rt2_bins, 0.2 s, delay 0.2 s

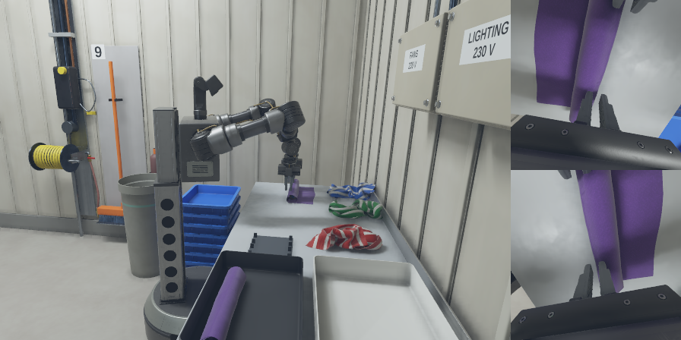R 484 -81 53, 0 0 -100, 96 -29 0, 13. L 532 50 54, 0 0 -100, -96 29 0, 13. Base. Camera 72 -1623 558, 15 96 -25, 99 -15 1

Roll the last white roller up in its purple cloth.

0 136 126 128 128 128 128 226 136 126 128 128 128 128 223 128 128 128
